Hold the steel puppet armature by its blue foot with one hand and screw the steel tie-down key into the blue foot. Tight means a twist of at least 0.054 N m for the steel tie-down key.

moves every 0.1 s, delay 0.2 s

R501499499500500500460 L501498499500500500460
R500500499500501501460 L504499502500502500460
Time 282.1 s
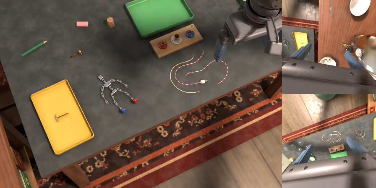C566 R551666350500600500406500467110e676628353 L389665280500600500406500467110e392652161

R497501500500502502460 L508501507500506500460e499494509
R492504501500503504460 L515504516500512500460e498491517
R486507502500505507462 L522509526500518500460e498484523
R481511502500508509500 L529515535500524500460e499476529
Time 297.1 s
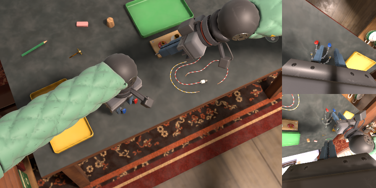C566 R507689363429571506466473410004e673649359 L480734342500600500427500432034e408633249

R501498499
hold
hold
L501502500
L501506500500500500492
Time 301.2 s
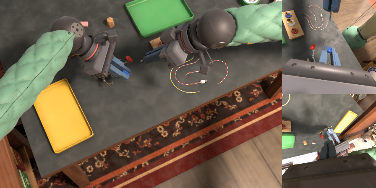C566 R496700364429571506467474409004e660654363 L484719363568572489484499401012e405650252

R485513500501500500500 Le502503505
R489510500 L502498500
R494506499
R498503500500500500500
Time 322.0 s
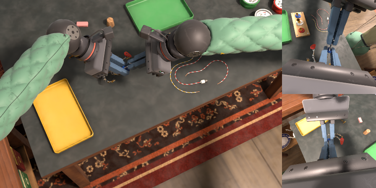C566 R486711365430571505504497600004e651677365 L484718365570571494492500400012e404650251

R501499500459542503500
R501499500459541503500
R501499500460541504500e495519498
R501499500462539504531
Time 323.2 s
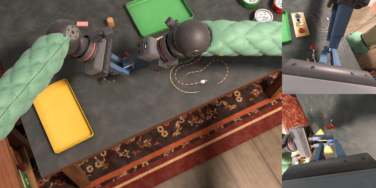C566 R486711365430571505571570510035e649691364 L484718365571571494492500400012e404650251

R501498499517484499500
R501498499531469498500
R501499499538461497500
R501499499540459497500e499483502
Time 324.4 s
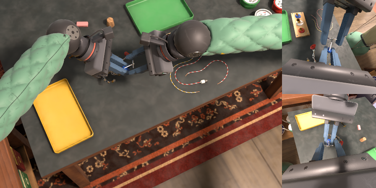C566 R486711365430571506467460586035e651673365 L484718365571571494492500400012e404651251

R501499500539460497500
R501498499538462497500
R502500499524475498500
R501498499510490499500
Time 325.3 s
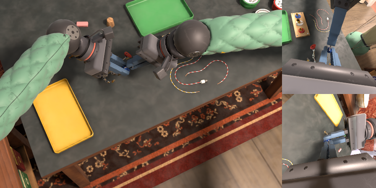C566 R486711365430571506430430511004e651667365 L484718365571571494492500400012e404650251

R501498499467533503500 Le503504507
R502498499460540503500e497516501
R501500499459541504500
R501497500459541504500
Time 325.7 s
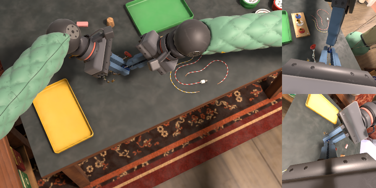C566 R486711365430571506441437551004e651669365 L484718365570571494492500400012e404649251

R501498499460541504500
R501498499460540503500e497518500
R501498499460540504500
R501498499460541504500
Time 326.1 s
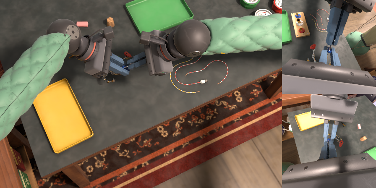C566 R486711365430571505497489599004e650677365 L484718365570571494492500400012e404650251

R501498499460541503500
R501498499459541504500
R501499500460541504500
R501499500460541503500e495518498
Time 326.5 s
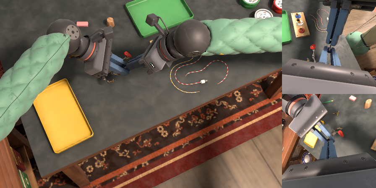C566 R486711365430571505546539580004e650682365 L484718365570571494492500400012e404650251

R501498500463538503531
R501498499476524502500
R501500499490510501500
hold
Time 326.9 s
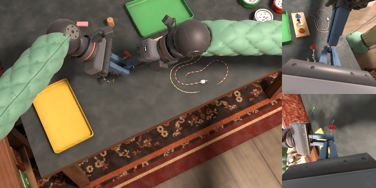C566 R486711365430571506571569512029e649690364 L484718365571571494492500400012e404650251

R501498499503497500500
R502498499517483499500
R502498499531468498500
R501498499539461497500e499483502
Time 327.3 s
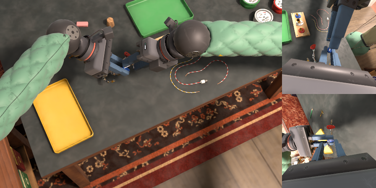C566 R486711365430571506571569515035e649691364 L484718365571571494492500400012e404650251

R501498499541459497500
R501498499541460497500
R501499499540460497500
R501498500541459497500
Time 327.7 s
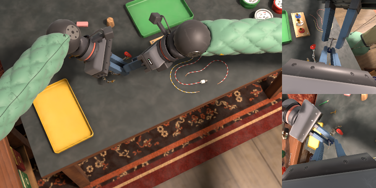C566 R486711364430571506539531587035e650682365 L484718365571571494492500400012e404650251

R501499500540459496500e497487501
R501498499541459496500
R501498499541459497500
R502498499541459497500e498487500 Le503505507
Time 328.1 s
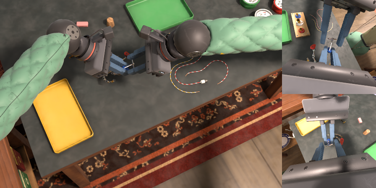C566 R486711365430571506482474595035e650675365 L484718365571571494492500400012e404649251

R502498499540459497465
R501498499540459497500
R501499499538462497500
R501499499524476498500
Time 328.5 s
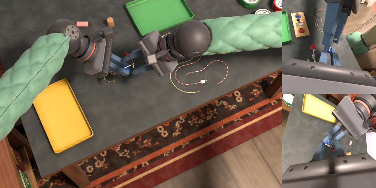C566 R486711365429571506437433539013e651669365 L484718365570571494492500400012e404650251

R501498499
hold
hold
hold
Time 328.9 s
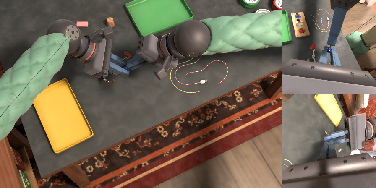C566 R486711365429571506430429511004e651667365 L484718365571571494492500400012e404650251

hold
R501499499484516501500e496508501
R501499499467533503500 Le503506508
R501498499460540503500e496515501
R501500499460540503500
R500496500460540504500
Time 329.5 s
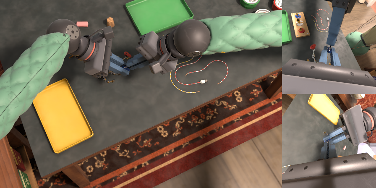C566 R486710365430571506437434542004e651669365 L484718365570571494492500400012e404649251

R501498499460540504500
R501498499460541504500
R501499499460541503500e495520499
R501499499460540503500
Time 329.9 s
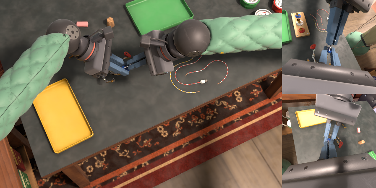C566 R486711365430571505490483598004e651677365 L484718365570571494492500400012e404650251

R501498499460541504500e496519499
R501499499459542504500
R501498500460541503500
R501497500459541503500e494520498
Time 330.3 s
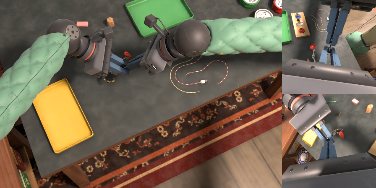C566 R486711364430571506545538581004e650684364 L484719365570571494492500400012e404650251

R501499499462538503531
R501498500476525503500
R501499500
hold
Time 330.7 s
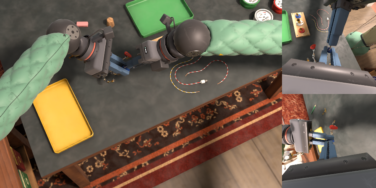C566 R486711364430571505571569515004e649691364 L484718365570571494492500400012e404650251

hold
hold
hold
hold
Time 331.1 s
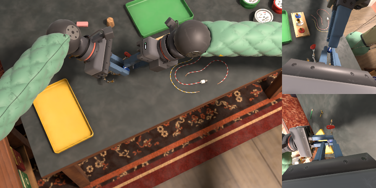C566 R486711365429571506571570510035e649691364 L484718365571571494492500400012e404650251

R501498499503497499500
R501498499516484498500
R501498499531469498500
R501498499539460497500e500484502
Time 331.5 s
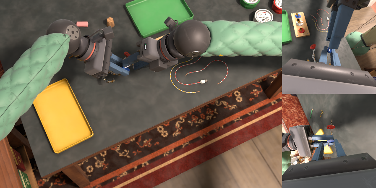C566 R486711365430571506570567523035e649690364 L484718365571571494492500400012e404650251

R502498499540459497500
R501498499541459497500
R501499499540460497500e498487501
R501498499541459497500
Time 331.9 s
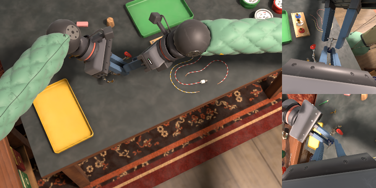C566 R486711365430571506544538581035e650684364 L484718365571571494492500400012e404650251

R502498500541458497500
R501499499541459497500e496488501
R501498499540460497500
R501498499541459497500
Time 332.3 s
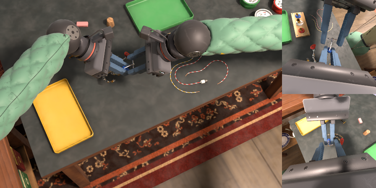C566 R486711365429571506482474595035e651675365 L484718365571571494492500400012e404650251

R501497499540459497465
R501499499540460497500e496487500 Le503504507
R501499499538462497500
R501498499524476498500
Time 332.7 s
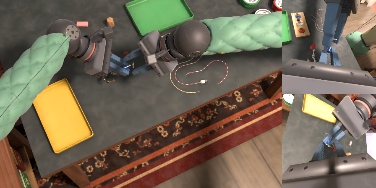C566 R486711365429571506437434540025e651669365 L484718365571571494492500400012e404650251

R501498499509491499500
hold
hold
hold
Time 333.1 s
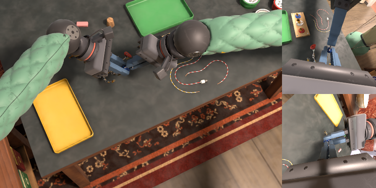C566 R486711365430571506430429510004e651666365 L484718365571571494492500400012e404650251

hold
R502499499484517501500
R502499499467533503500
R501499499460540504500e497518501
R501498500460540503500
R501498499460540503500
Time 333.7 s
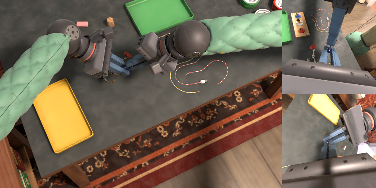C566 R486711365430571506437434542004e651669365 L484718365570571494492500400012e404650251

R501498499459541504500
R501498499460541504500
R501498499460541504500e496520499
R501498499460541504500
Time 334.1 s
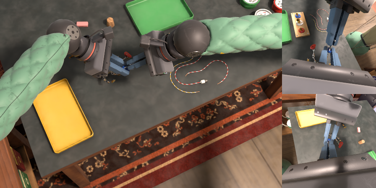C566 R486711365430571505483476595004e651675365 L484718365570571494492500400012e404650251

R501498499459541504500e496519499
R501499499459541504500
R501498500460540503500
R501497500460541503500
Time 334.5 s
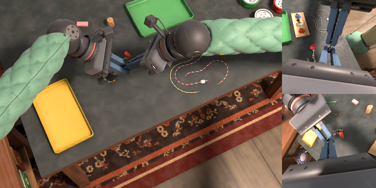C566 R486711364430571505545539580004e650684364 L484718365570571494492500400012e404650251

R502499499462539503531e495519498
R501498499475525502500
hold
R501498500499502501500
